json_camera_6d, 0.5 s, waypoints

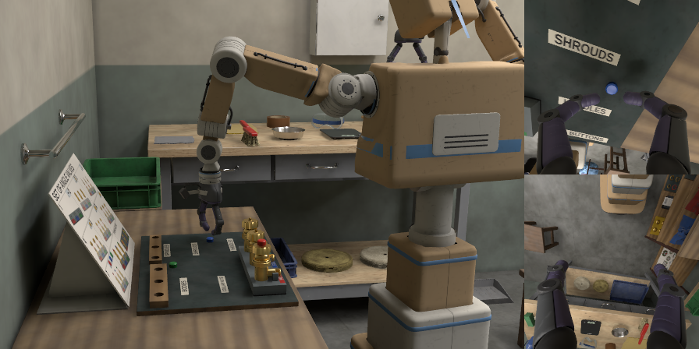R 466 -329 2095, 0 97 23, -95 6 -29, 126, tips 0 -74 146, 0 74 147. L -144 163 1798, -1 97 23, -50 -20 84, 31, tips 0 24 130, 0 -23 131. Base. Camera 609, 1 -97 -23
{"right": {"position": [0.466, -0.329, 2.095], "rotation": [0.300, 0.219, -0.929, -0.954, 0.065, -0.293], "gripper": 0.126, "thumb": [0.000, -0.074, 0.146], "index": [0.000, 0.074, 0.147]}, "left": {"position": [-0.144, 0.163, 1.798], "rotation": [-0.866, 0.107, -0.489, -0.501, -0.204, 0.841], "gripper": 0.031, "thumb": [0.000, 0.024, 0.130], "index": [0.000, -0.023, 0.131]}, "base": [0.000, 0.000, 0.000]}

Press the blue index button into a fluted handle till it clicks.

{"right": {"position": [0.466, -0.329, 2.095], "rotation": [0.300, 0.219, -0.929, -0.954, 0.064, -0.293], "gripper": 0.126, "thumb": [0.000, -0.074, 0.146], "index": [0.000, 0.074, 0.147]}, "left": {"position": [-0.144, 0.185, 1.802], "rotation": [-0.865, 0.109, -0.489, -0.501, -0.204, 0.841], "gripper": 0.021, "thumb": [0.000, 0.019, 0.130], "index": [0.000, -0.018, 0.131]}, "base": [0.000, 0.000, 0.000]}
